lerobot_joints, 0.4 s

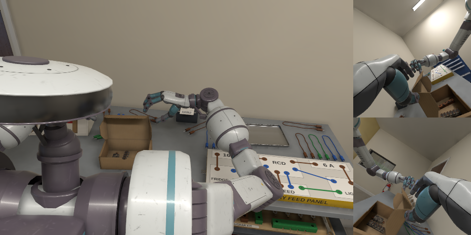R joints 70 38 -35 82 129 -69 -70, 758 -113 1083, 2 73 -68, 1 68 73, 56, tips 22 19 153, 30 96 155, 6 96 155. L joints 68 39 -33 83 129 -69 -69, 754 126 1087, 3 -74 -68, -3 68 -74, 54, tips 21 -21 153, 30 -95 154, 6 -96 155. Torso joints 482. Base. Camera -283 -206 1711, 85 -1 -53, 1 -100 3
{"right_j1.pos": 69.8, "right_j2.pos": 38.0, "right_j3.pos": -34.8, "right_j4.pos": 82.3, "right_j5.pos": 129.5, "right_j6.pos": -69.5, "right_j7.pos": -69.8, "right_grip.pos": 47, "right_thumb_x.pos": 21.7, "right_thumb_y.pos": 19.4, "right_thumb_z.pos": 153.5, "right_index_x.pos": 30.1, "right_index_y.pos": 95.8, "right_index_z.pos": 155.0, "right_middle_x.pos": 5.9, "right_middle_y.pos": 96.1, "right_middle_z.pos": 154.5, "left_j1.pos": 68.3, "left_j2.pos": 38.9, "left_j3.pos": -32.6, "left_j4.pos": 83.5, "left_j5.pos": 129.1, "left_j6.pos": -69.4, "left_j7.pos": -68.7, "left_grip.pos": 46, "left_thumb_x.pos": 21.3, "left_thumb_y.pos": -21.0, "left_thumb_z.pos": 152.9, "left_index_x.pos": 30.1, "left_index_y.pos": -95.4, "left_index_z.pos": 154.2, "left_middle_x.pos": 5.9, "left_middle_y.pos": -95.7, "left_middle_z.pos": 154.6, "t1.pos": 482.2, "forward.pos": 0.0, "left.pos": 0.0, "turn_left.pos": 0.0}

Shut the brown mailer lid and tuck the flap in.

{"right_j1.pos": 69.8, "right_j2.pos": 38.1, "right_j3.pos": -34.8, "right_j4.pos": 82.3, "right_j5.pos": 129.5, "right_j6.pos": -69.5, "right_j7.pos": -69.8, "right_grip.pos": 47, "right_thumb_x.pos": 21.7, "right_thumb_y.pos": 19.8, "right_thumb_z.pos": 153.5, "right_index_x.pos": 30.1, "right_index_y.pos": 95.6, "right_index_z.pos": 155.0, "right_middle_x.pos": 5.8, "right_middle_y.pos": 95.7, "right_middle_z.pos": 154.6, "left_j1.pos": 68.1, "left_j2.pos": 38.9, "left_j3.pos": -32.5, "left_j4.pos": 83.5, "left_j5.pos": 129.1, "left_j6.pos": -69.4, "left_j7.pos": -69.0, "left_grip.pos": 46, "left_thumb_x.pos": 21.0, "left_thumb_y.pos": -20.3, "left_thumb_z.pos": 152.8, "left_index_x.pos": 30.3, "left_index_y.pos": -95.6, "left_index_z.pos": 154.1, "left_middle_x.pos": 5.9, "left_middle_y.pos": -95.8, "left_middle_z.pos": 155.0, "t1.pos": 482.4, "forward.pos": 0.0, "left.pos": 0.0, "turn_left.pos": 0.0}
